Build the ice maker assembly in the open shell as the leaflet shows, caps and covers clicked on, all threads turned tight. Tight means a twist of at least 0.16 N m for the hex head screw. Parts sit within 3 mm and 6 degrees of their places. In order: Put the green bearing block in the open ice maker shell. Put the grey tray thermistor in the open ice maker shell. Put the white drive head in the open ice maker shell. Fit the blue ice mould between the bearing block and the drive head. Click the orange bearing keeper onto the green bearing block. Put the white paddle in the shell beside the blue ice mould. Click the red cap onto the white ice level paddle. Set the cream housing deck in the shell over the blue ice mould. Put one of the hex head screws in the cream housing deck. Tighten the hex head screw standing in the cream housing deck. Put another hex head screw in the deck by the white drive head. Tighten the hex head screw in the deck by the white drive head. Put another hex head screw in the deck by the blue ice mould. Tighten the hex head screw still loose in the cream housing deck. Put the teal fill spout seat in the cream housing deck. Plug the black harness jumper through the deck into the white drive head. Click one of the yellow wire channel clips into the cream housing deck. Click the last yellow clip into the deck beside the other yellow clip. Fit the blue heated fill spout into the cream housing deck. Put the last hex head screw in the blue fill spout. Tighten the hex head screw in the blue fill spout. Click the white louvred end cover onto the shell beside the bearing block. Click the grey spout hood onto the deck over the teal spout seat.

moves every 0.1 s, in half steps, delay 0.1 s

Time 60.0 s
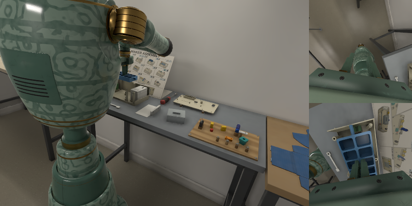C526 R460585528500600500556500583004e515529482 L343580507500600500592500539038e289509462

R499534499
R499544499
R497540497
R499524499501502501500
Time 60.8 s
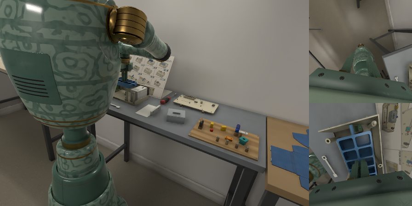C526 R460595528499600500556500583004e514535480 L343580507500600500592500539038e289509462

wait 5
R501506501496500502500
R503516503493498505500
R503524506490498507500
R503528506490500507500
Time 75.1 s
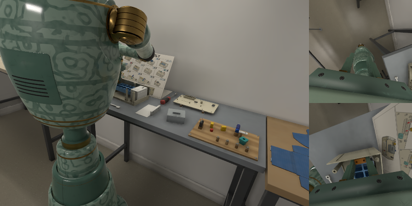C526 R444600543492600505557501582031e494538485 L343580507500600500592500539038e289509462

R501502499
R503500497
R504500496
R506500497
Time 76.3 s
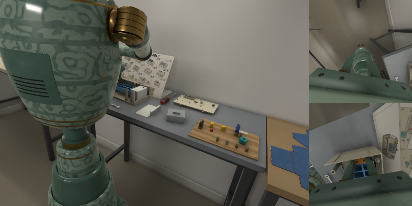C526 R444602543499600500557501582031e488537486 L343580507500600500592500539038e289509462

hold
hold
R500504500
R500508500
hold
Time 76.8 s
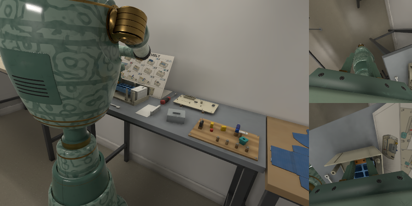C526 R444602543500600500557500582031e488537486 L343580507500600500592500539038e289509462

R501506499
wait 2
R501510499
R501514499
R501518499
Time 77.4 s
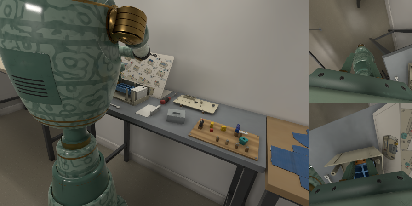C526 R444602543500600500557500582031e487537486 L343580506500600500592500539038e289509462

R501522499
hold
hold
hold
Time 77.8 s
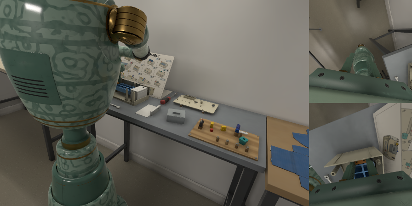C526 R444602543500600500557500582031e487537486 L343580506500600500592500539038e289509462

R501516499
R501510499
R501508499
R501504499
R501502499
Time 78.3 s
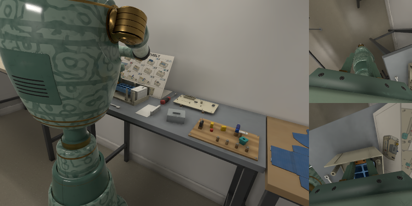C526 R444602543500600500557500582031e487537486 L343580507500600500592500539038e289509462

hold
R501500499
R501500499500500500510
R501500499500500500508
hold
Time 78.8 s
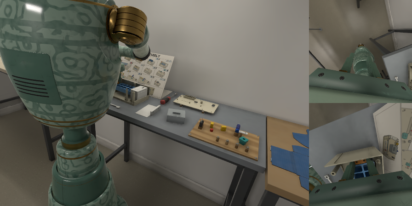C526 R444602543500600500557500582039e488537486 L343580507500600500592500539038e289509462

R500498500
hold
R500490500
R501482499
R501480499
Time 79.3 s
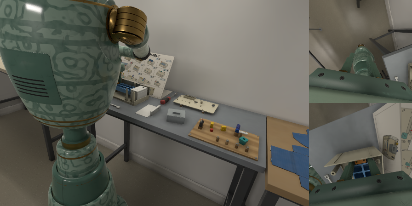C526 R444600543500600500557500582039e488536486 L343580507500600500592500539038e289509462

R500482500
hold
R500496500
hold
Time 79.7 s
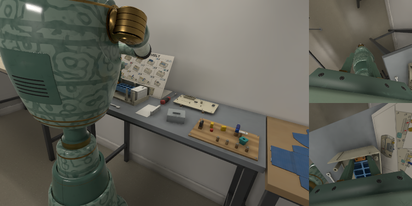C526 R444598543500600500557500582039e489535487 L343580507500600500592500539038e289509462

R499498499500500500461
hold
hold
R501500499
hold
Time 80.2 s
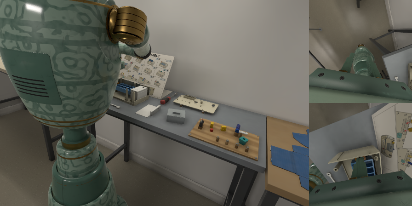C526 R444598543500600500557500582000e489535487 L343580507500600500592500539038e289509462

hold
R500504500
R500514500
R500520500
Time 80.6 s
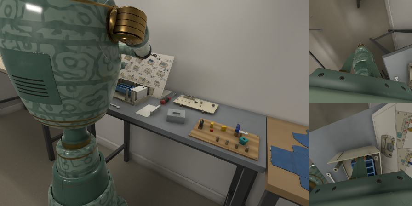C526 R444599543500600500557500582000e489536487 L343580507500600500592500539038e289509462

R500522500
R501522499
R501530499
R501532499
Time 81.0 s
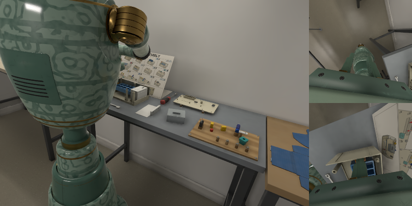C526 R444600543500600501557500582000e488536486 L343580506500600500592500539038e289509462

R501532499497500500500
hold
hold
R501526499
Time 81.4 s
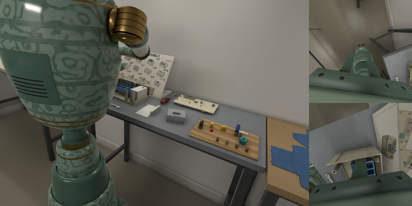C526 R444600543500600500557500582000e487536487 L343580506500600500592500539038e289509462

R501518499
R501514499
R501508499
R501506499
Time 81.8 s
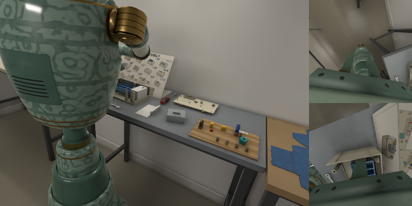C526 R444600543500600499557501582000e488536487 L343580507500600500592500539038e289509462

R501502499
R500492497500498500500
R500482494500492500500
R498472485500470500500
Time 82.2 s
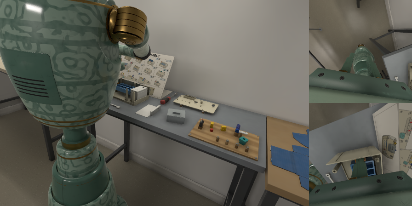C526 R444599543500600499556501583000e489536487 L343580507500600500592500539038e289509462

R496470472500448500500
R496476461500424500500
R494482451499408501532
R492488447499400501500
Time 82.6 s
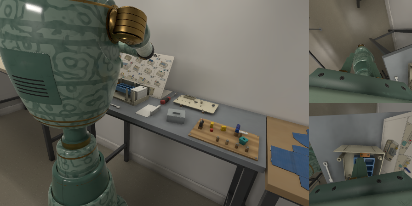C526 R443594536500600500517500599000e495536485 L343580507500600500592500539038e289509462

R492490447500398500500
R491496445499396499500
R491500445499394499500
R492502447497394500500
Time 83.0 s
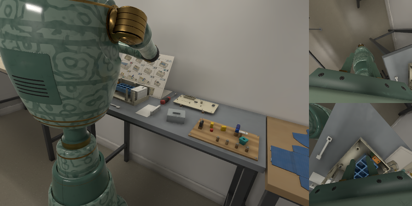C526 R441592525500600500446500584032e501539483 L343580507500600500592500539038e289509462

R494504445497396500500
R492508444500396500500
R491510445500396500500e509530481
R491516445500396500500e505534477
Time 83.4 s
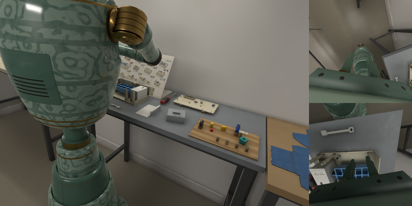C526 R440593514500600500403500523032e503544480 L343580507500600500592500539038e289509462

R492520447499396499500e505534477
R492526447499398499500e503534476
R491532448499400499500e500538473
R493538455499412501500
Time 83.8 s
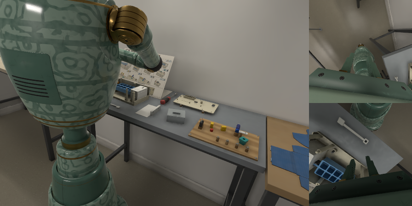C526 R438599502500600500417501444032e504551474 L343580507500600500592500539038e289509462

R494544462499426501500
R496548472500448500500
R496546480500466500500
R498538490500482500500
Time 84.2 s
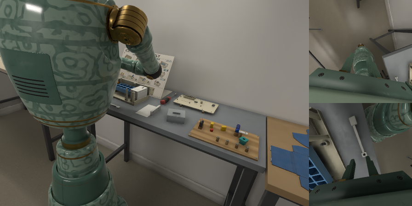C526 R437609495500600500447500415032e503558469 L343580507500600500592500539038e289509462

R501526496500492500500
R501512499
hold
hold
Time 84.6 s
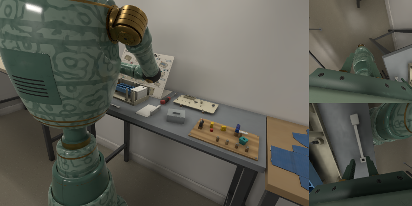C526 R437612495500600500450500414032e503560467 L343580507500600500592500539038e289509462

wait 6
R495510493
R494520489501500501500
R495524490
R500520494
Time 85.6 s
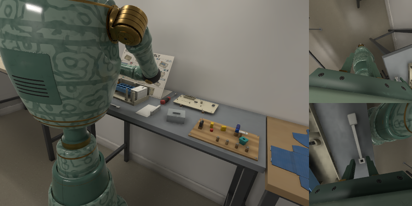C526 R436615494500600500450500414032e503562465 L343580507500600500592500539038e289509462

R500512497
hold
R500500500
R500500500499500501468
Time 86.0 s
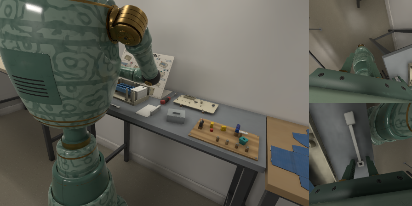C526 R436617493500600501450500414032e503562465 L343580507500600500592500539038e289509462

hold
R500498500500500500500
hold
hold
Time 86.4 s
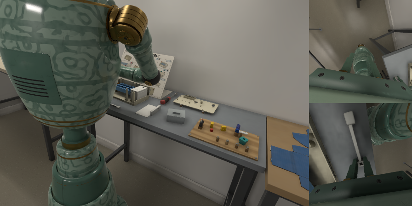C526 R436617493499600500450500414017e503562465 L343580507500600500592500539038e289509462

hold
R501486499500502500500e501502499
R501472496500510500500
R505462486500532500500
R509458476500558500500
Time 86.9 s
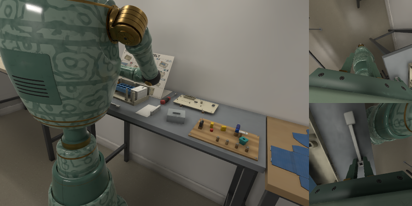C526 R436613493499600501445500417017e504562465 L343580507500600500592500539038e289509462

R513460468499584501500
R517466470497602500500
R520472475497610500500
R523478484499612499500e524484503
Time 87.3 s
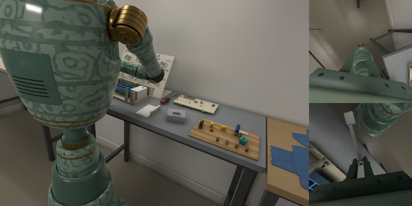C526 R439606487499600501406499465017e509558466 L343580507500600500592500539038e289509462

R527482492499614499500e524486500
R528486499497614500500e525484499
R530490509499614501500e527482500
R532492519500614500500e527482500
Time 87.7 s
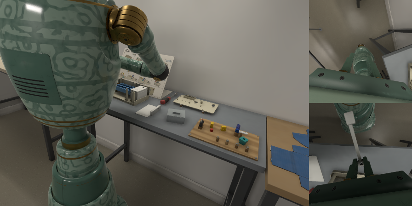C526 R445602486499600500415499553017e515555466 L343580507500600500592500539038e289509462

R535494527499614499500e524482500
R537494537499612499500e524480500
R540498545500612500500e523482499
R540502551500610500500e520486499
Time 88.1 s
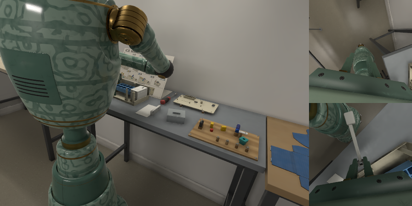C526 R453601493500600500480500598017e520551466 L343580507500600500592500539038e289509462

R537506554500600500500
R535508551500586500500
R529510546501568499500
R523512537501552499500
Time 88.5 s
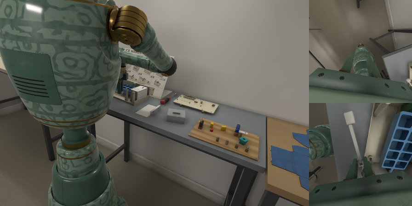C526 R460603504500600500542500591017e522549467 L343580507500600500592500539038e289509462

R514514524501534501500
R508514512501520501500
R504510504
hold
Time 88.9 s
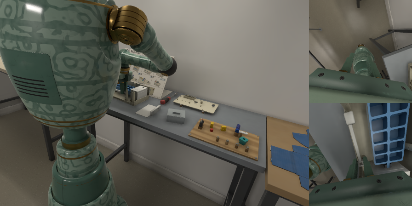C526 R462605508500600500557500582017e522550466 L343580507500600500592500539038e289509462

hold
R500498500500500500500
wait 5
R506508500501500493500
R510516501501502487500
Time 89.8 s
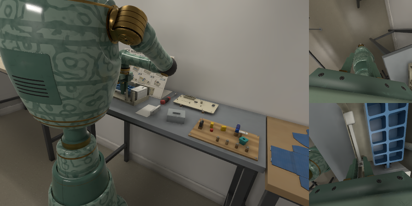C526 R463606508501600500557499582017e521550466 L343580507500600500592500539038e289509462

R510520501502502486500
R510518501502500489500
R506514500501500493500
R503512500
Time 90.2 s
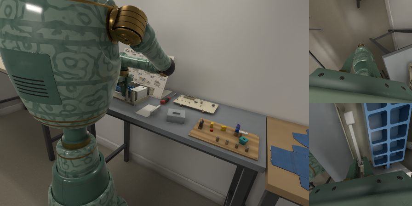C526 R465610508509600501557493582017e519550467 L343580507500600500592500539038e289509462

hold
R499502499
R496500499
R494500497
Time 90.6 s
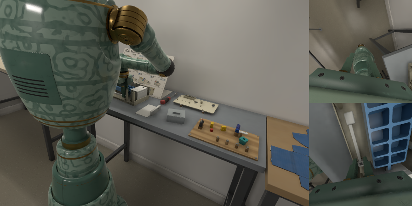C526 R465611508510600501558493581017e519551467 L343580507500600500592500539038e289509462

R491500498
R489500498
hold
R496502499499500504500
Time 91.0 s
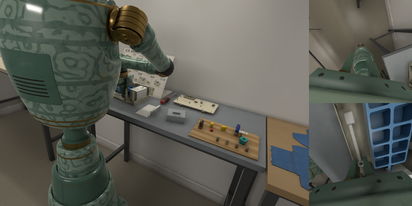C526 R464611508510599501558493581017e518551468 L343580507500600500592500539038e289509462

R499504499499500510500
R501504499498500514500
R503504500498500511500
R507504501498500509500
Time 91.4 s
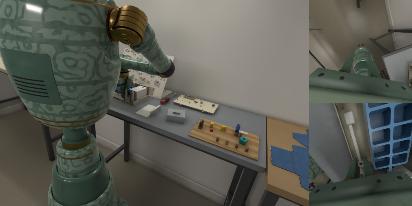C526 R464612508503600500558498581017e520552465 L343580507500600500592500539038e289509462

R507502501500500506500
hold
hold
R506504500
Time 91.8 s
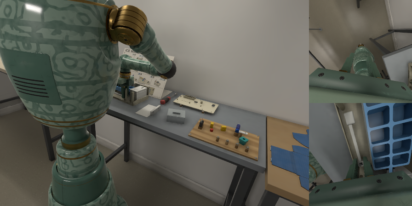C526 R464612508500600500558501581017e521552464 L343580507500600500592500539038e289509462

R506508500499500499510
R506506500499500499508
hold
hold
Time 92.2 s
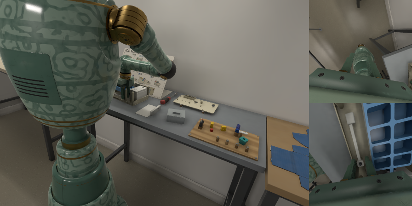C526 R465613508500600499558501581025e521553464 L343580507500600500592500539038e289509462

R500498500
R500486500
R500468500
R500438500e512474514
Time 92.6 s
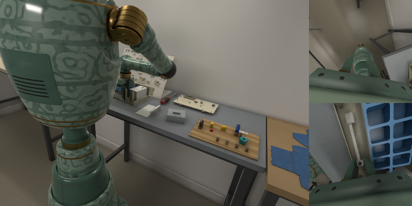C526 R465611508500600499558501581025e522551465 L343580507500600500592500539038e289509462

R503414497500502500500e519460518
R519402488500506500500
R541408473500514500500
R575438452500524500500
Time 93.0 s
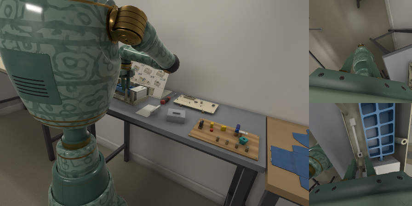C526 R467594507500600500560500580025e529541466 L343580507500600500592500539038e289509462

R601470435499534499503
R613492425499538499503
R614498423497538500500e583476384
R614502423499538501500
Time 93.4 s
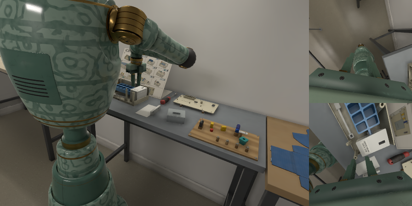C526 R490588491500600500579500561028e547534448 L343580507500600500592500539038e289509462

R614504423500540500500
R616506422499540499500
R614508423499538499500
R613510425499536499500
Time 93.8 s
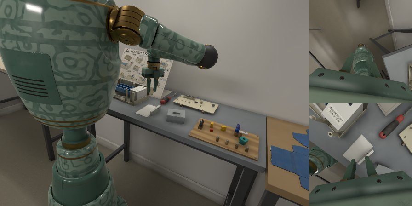C526 R511589478500600500592500539028e558524420 L343580507500600500592500539038e289509462

R613510425499538499500
R615510426500538500500
R612512426500538500500
R613514425500538500500
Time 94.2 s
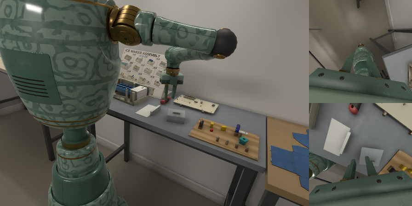C526 R534591462500600500599500513028e559507398 L343580507500600500592500539038e289509462

R612516426500538500500
R610516428499536499500
R608518428499536499500e486468468
R601520432500534500500e489484476
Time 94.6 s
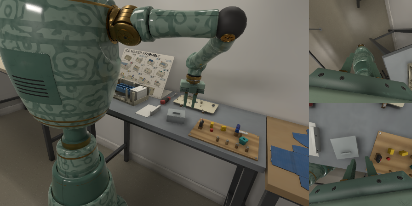C526 R560595445500600500599500483028e555496389 L343580507500600500592500539038e289509462

R591522440500530500500
R580526446499526499500
R568530453499522499500
R544542470500516500500
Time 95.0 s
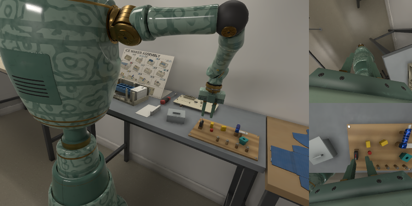C526 R576599435500600500594500466028e555496387 L343580507500600500592500539038e289509462

R521552486
R505546494
R499530499500500497500
R500514500
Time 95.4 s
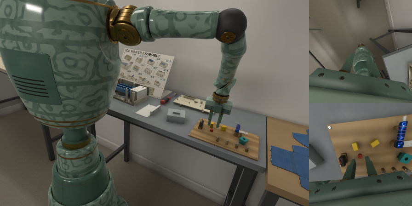C526 R581609432499600500592501461028e556500391 L343580507500600500592500539038e289509462

hold
R500498500
hold
hold
hold
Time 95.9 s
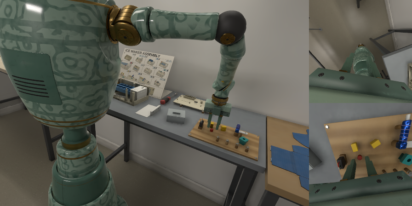C526 R580610432500600500592500461028e556501391 L343580507500600500592500539038e289509462

hold
R500500500
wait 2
R500508506
R502518510501500501500
R502522510
R502520504
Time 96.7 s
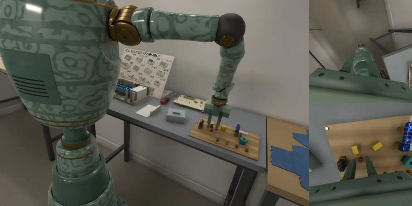C526 R581613434500600501592501461028e557503393 L343580507500600500592500539038e289509462

hold
hold
hold
R499500499500500500472
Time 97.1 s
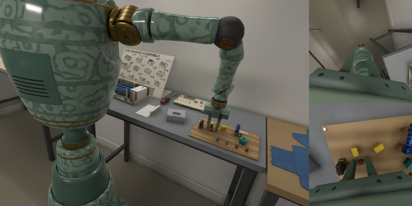C526 R581614434500600501592501461028e557504393 L343580507500600500592500539038e289509462

hold
hold
R500500500
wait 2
R500486500
R499468501
